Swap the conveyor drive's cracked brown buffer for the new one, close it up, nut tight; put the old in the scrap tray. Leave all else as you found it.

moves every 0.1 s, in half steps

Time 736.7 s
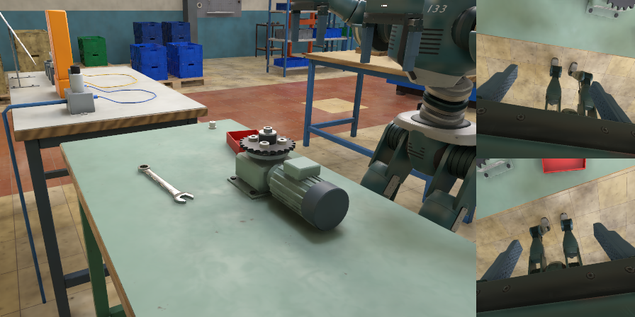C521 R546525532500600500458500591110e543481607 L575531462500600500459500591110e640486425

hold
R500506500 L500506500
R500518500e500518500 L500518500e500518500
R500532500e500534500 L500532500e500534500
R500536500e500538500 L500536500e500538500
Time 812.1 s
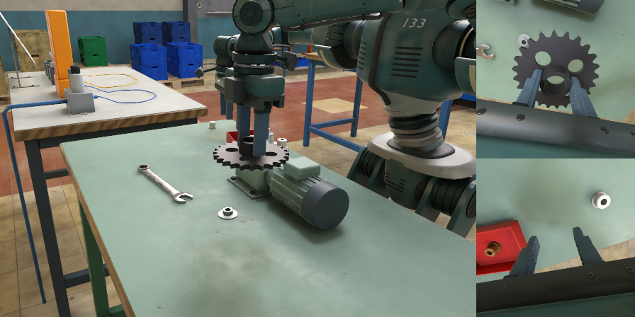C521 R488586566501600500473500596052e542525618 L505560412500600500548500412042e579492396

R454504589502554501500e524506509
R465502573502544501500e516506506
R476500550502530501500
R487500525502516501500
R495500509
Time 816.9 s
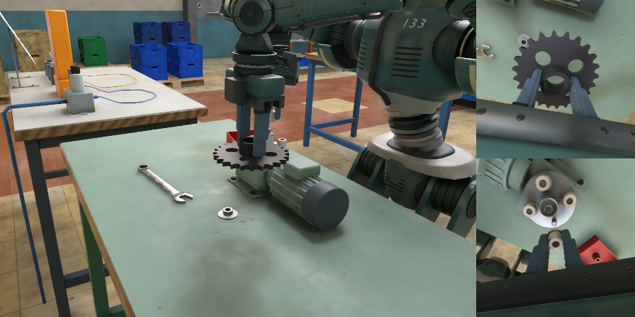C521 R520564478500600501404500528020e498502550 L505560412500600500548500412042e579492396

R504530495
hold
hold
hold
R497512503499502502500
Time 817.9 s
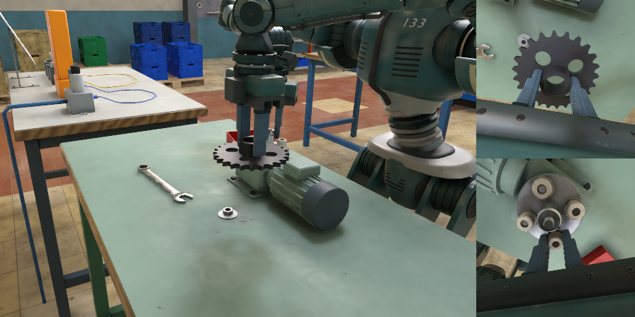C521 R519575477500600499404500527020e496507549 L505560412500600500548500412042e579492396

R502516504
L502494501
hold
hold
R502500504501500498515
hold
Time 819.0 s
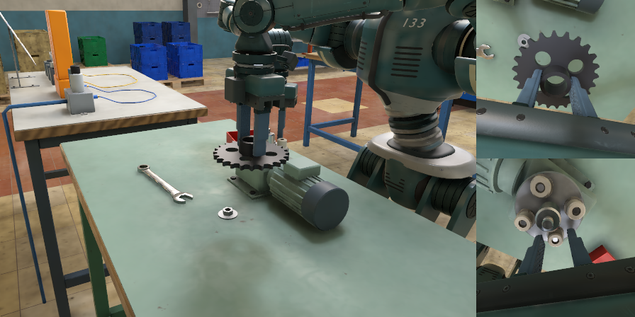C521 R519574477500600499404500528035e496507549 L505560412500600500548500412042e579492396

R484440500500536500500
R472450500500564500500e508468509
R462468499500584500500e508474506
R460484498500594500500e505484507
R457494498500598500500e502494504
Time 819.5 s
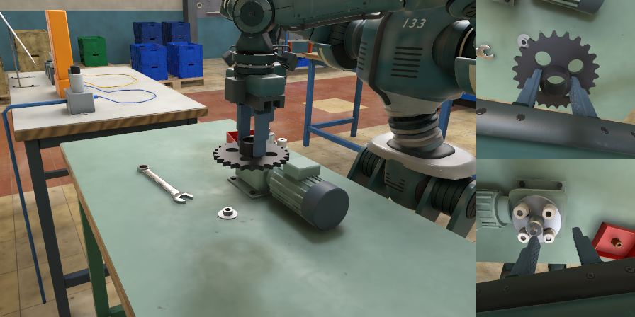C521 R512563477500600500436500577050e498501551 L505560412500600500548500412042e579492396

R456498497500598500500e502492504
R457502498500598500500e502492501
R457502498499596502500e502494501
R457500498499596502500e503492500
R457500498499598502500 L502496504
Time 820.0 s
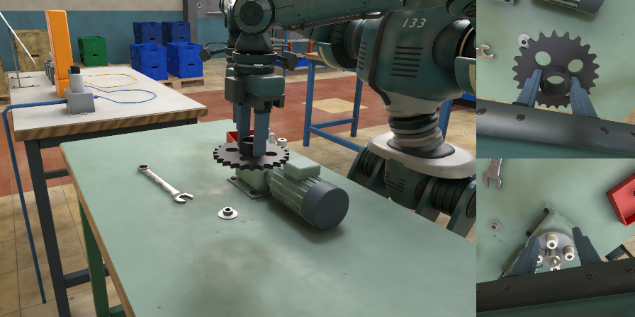C521 R500563476500600500522500598050e498499551 L505560412500600500548500412042e579492396

R457500498499598502500 L506492526
R459500496500596500500 L512490554
R459500499500596500500 L515488581
R459502499499598502500e502492491 L519486595
R457502498499598502500e502492491 L520486601
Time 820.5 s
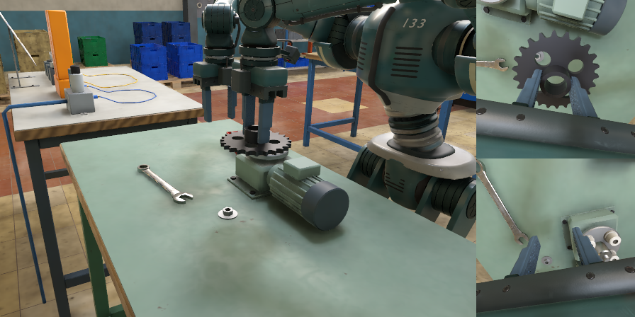C521 R488564475500600500591500542050e499498549 L508558428500600499548500412042e578488400

R457500498499598502500e502492488 L521486602
R457500498499596502500e502494486 L521486602
R456500497499596502500e502496486 L521486602
R457500498500598500500e501498483 L520486601
R457500498500598500500e501498483 L521488599
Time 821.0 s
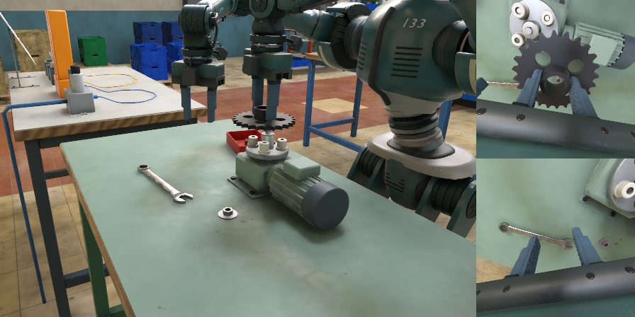C521 R476564474500600500589500455050e499497545 L514556455500600499548499412042e573482411

R459500496499596502500e501498480 L519498586
R457502498499596502500e501498480 L514510570
R459502496499598502500 L509526545
R457502498500598500500 L504534519
R457504495500596500500 L502524504
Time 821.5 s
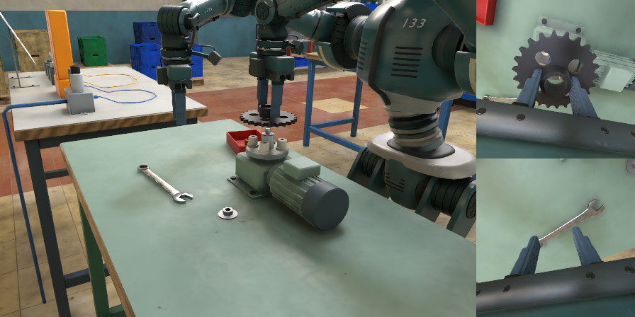C521 R465564473500600500519500402050e499497540 L517561471500600499548500412042e568482419

R456508497502596501500
R457514498500598500500
R459522499499596502500
R463536497499586502500
R469546497502572501500
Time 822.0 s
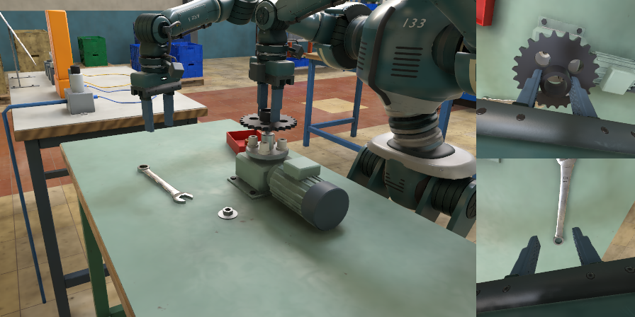C521 R454569473500600500443500418050e499502532 L517562471500600499548500412042e568483419

R480554499502548501500
R490552499499526502500
R496532502
R497510500
R500500500
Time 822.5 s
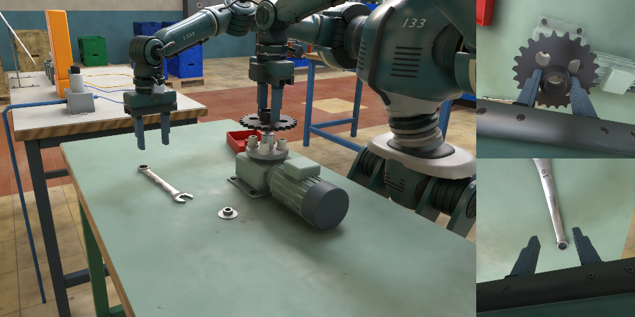C521 R450580472500600500420499440050e498508528 L517562471500600499548500412042e568483419

hold
L500500500
L500514500501500498500
L500530500e492512504
L500534500e492510504
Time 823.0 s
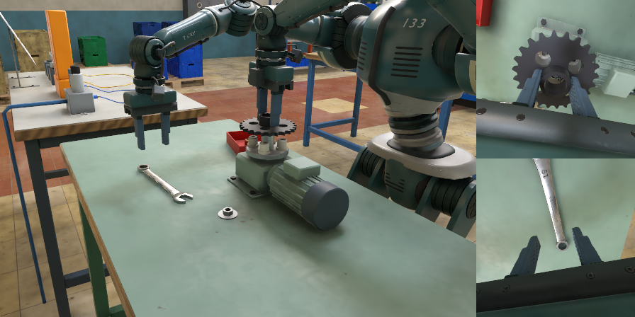C521 R450580472499600500420499440050e499508528 L517566470501600500548500412042e567484419

Re499506502 L500526500e493510502
L500522500e494510500
L500524500e493510502
L500524500e493510502
L500520500e494510500
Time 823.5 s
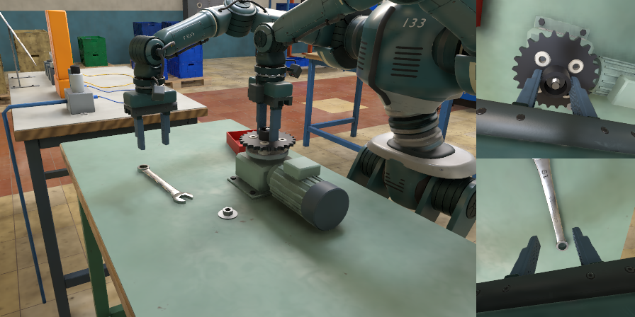C521 R450580472500600500420499440050e498508529 L517574471500600500548500412042e565487420

L500510500e497506500
L500500500
hold
hold
L500502500502500501510
hold
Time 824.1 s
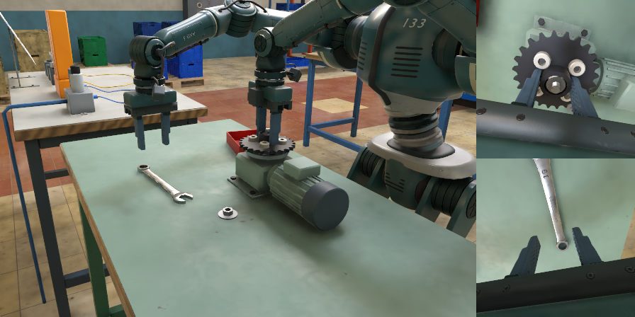C521 R450580472500600500420499440050e498509529 L517575471500600500548500412048e564488420

hold
hold
L500488500
L500462500
L498444496
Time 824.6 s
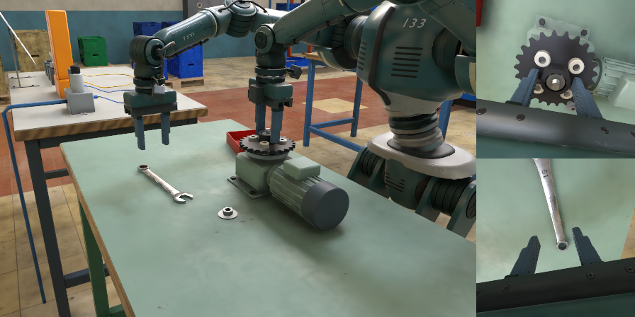C521 R450580472500600500420499440050e498509529 L517572471500600501548501412052e565487419

L495440490500498500500
L485458474500496500500
L472486453500492500500
L462512434500488500500
L455528423500484500500
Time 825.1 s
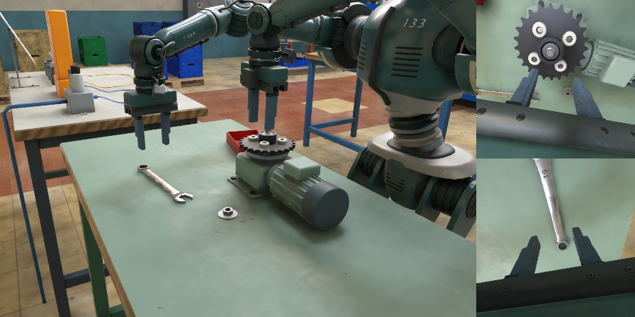C521 R450580472500600499420499440050e498509529 L512564461500600501553501415052e568486415

L453534419500484500500
L452534417500484500500
L454538422500484500500
L458546425497486500500
L464556438497488500500
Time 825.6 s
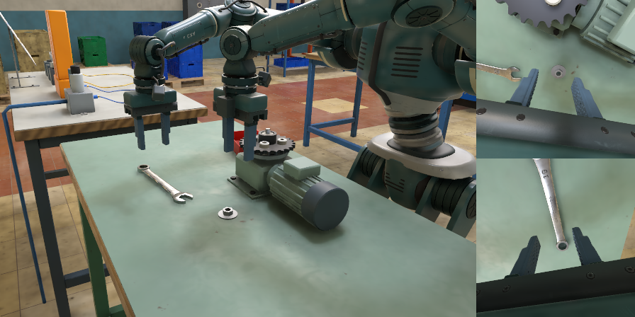C521 R450580472499600500420499440050e498509529 L499575440500600501565500424052e565497410

L472570453499492502500
L482572472499494502500e486542504
L492560485e490530505
L497538495
L498518499
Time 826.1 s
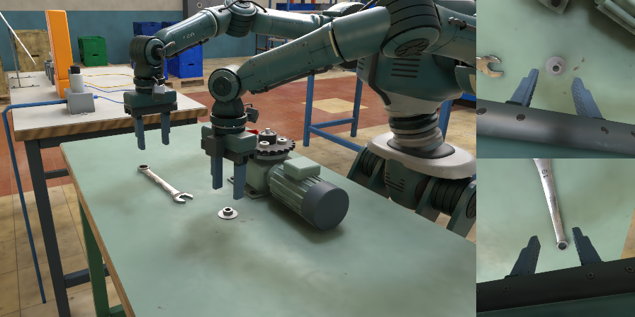C521 R450580472500600500420499440050e498508529 L495591433500600500568500427052e562507411

hold
hold
hold
L500518500502500501482
L500538500
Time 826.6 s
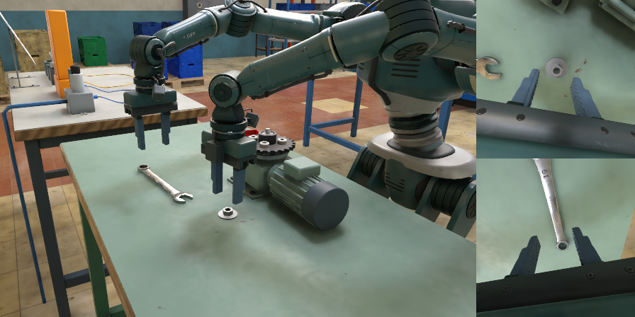C521 R450580472500600499420499440050e498509529 L495594433500600501568501427045e562508411

L501540498
L500530500
L500524500
L500520500
L500510500
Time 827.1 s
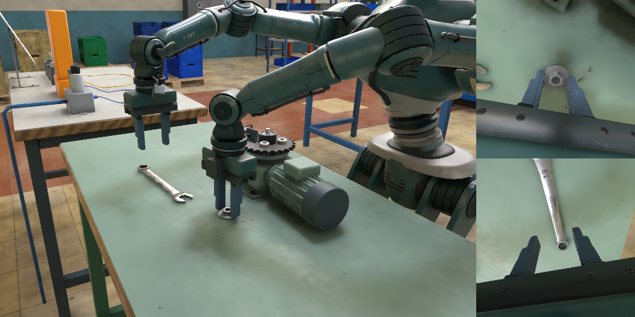C521 R450580472500600500420499440050e498509529 L495601433500600501568501427034e561513411

hold
L500500500
L498500499500498500466
hold
hold
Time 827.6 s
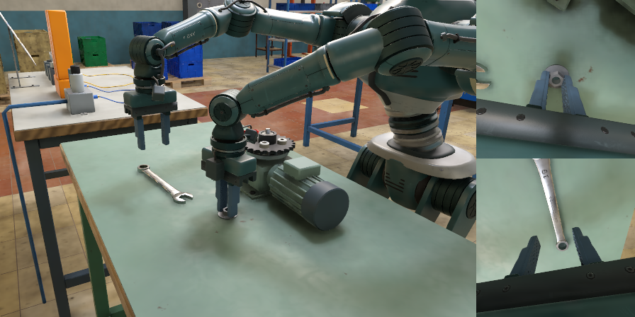C521 R450580472500600500420499440050e498509529 L495601433500600500569501428019e561514411

hold
hold
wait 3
L502472501
L502442501
L502416504500496500500
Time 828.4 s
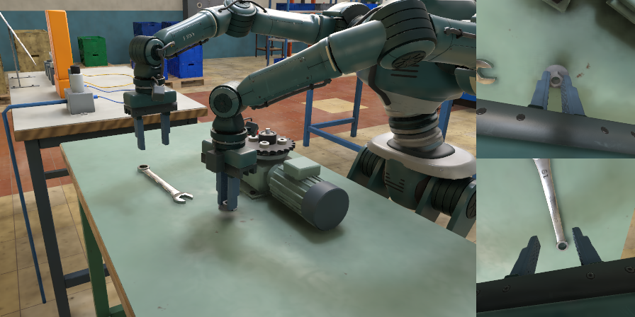C521 R450580472500600500420499440050e498509529 L495597433499600500569501428018e562510411

L508406512500490500500
L516406527501476498500
L525418542501460498500
L533432557501444498500e516430521
L541442569501432498500e515430529
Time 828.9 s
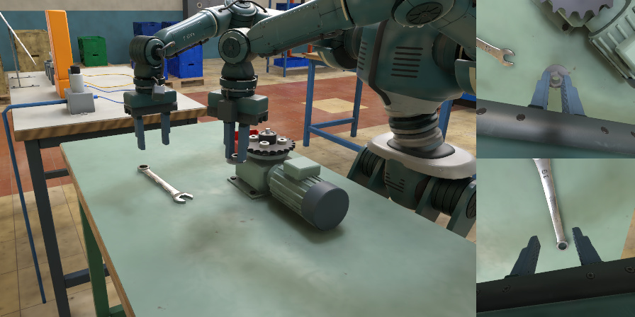C521 R450580472500600500420499440050e498509529 L500573441499600500587501450018e566493412

L545450577501424498500e516436534
L547454581503420500500e518436541
L548454583503418500500
L545456580503420500500
L538470569503432497500
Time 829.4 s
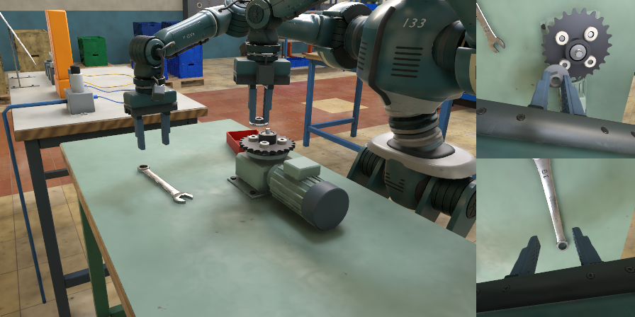C521 R450580472500600500420499440050e498509529 L513560462499600500598501521018e571475424

L530490554503448497500
L520516532501468498500
L508532515502484501500
L502524504502494501500
L500508500500498500500
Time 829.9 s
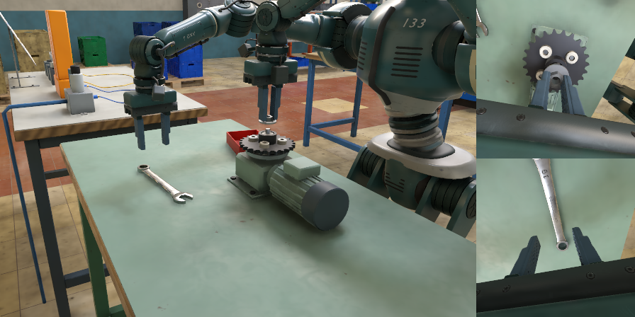C521 R450580472500600500420499440050e498509529 L517563470500600500588500547018e571472430

hold
hold
L500512500
L503524500
L503524500
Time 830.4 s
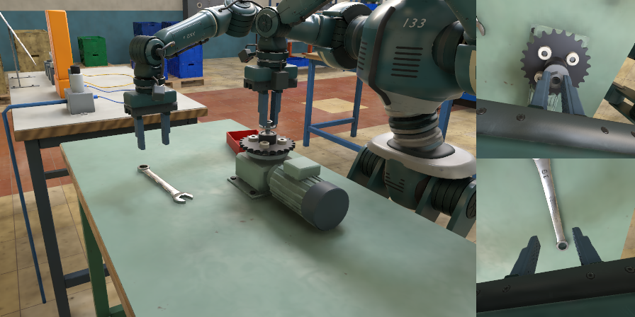C521 R450580472500600500420499440050e498508529 L518566470500600500588500547018e571473430

L500514500
L500506500
hold
hold
L500504500500546500500
L502504501497592500500
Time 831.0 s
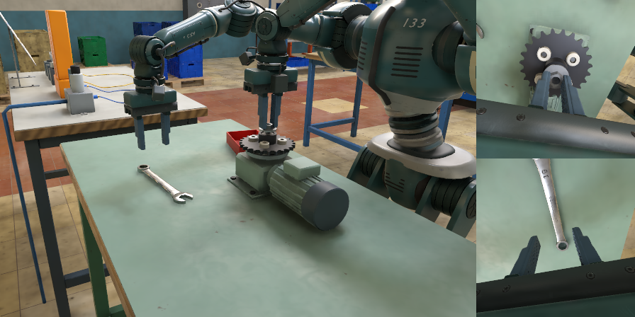C521 R450580472500600499420499440050e498509529 L518567470500600500593500536018e570475429

L502504501497610500500
L502504501498612499500
L502504501498614499500
L504504501500614500500
L504504501499614502500
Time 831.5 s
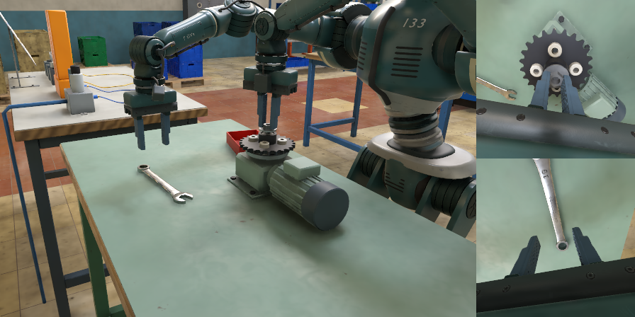C521 R450580472500600500420499440050e498509529 L517567470500600500579500439018e567483421

L504504501497614500500
L504504501498614499500
L506504500498612499500
L506504500498612499500e494524485
L506504500498614499500
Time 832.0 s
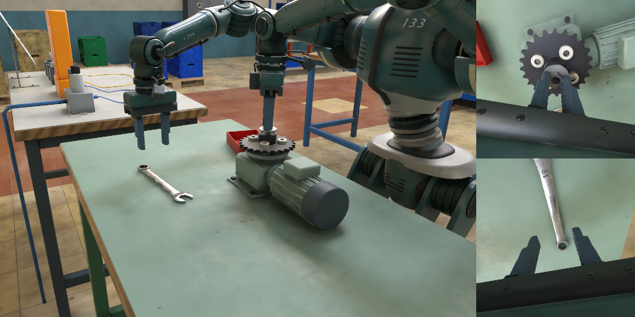C521 R450580472500600499420499440050e498508529 L517567471499600500488500401018e565490416

L506504500498614499500
L507504498497614497500
L505504497496614499500
L505502497497614500500e496520492
L505502497498614499500
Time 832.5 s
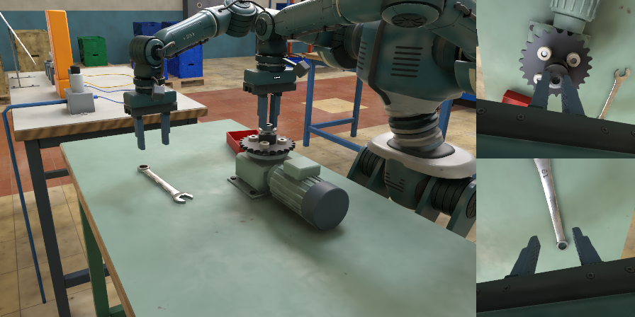C521 R450580472500600499420499440050e498508529 L517567471499600501408500460018e564496412

L505502497497612500500
L505502497497612500500
L505502497497614500500
L504502495497614500500e497512497
L503502497497614500500
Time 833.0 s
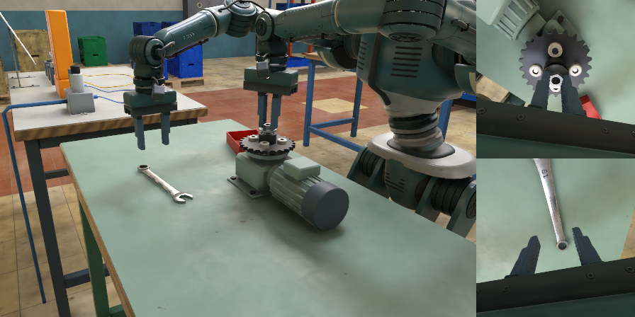C521 R450580472500600499420499440050e498508529 L517567471500600501413499550018e564501411

L503502497497614500500
L503502497497612500500
L503502497497612500500
L503502497497610500500
L503502500497588500500
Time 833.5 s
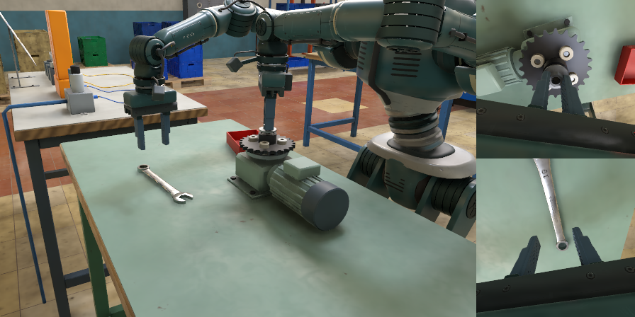C521 R450580472500600499420499440050e498508529 L517567470499600501509499600018e563506410

L503502500498562499510
L503502500498532499509
hold
L500500500500502500500
L498498499500494500500
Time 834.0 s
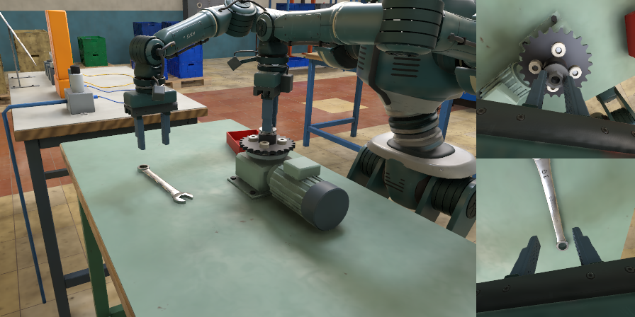C521 R450580472500600500420499440050e498508529 L518567470500600500536500593027e563507409

L498498499500454500500e502484504
L500500500500412500500
L500500500501392498500
L500500500503388500500
L500500500500386500500
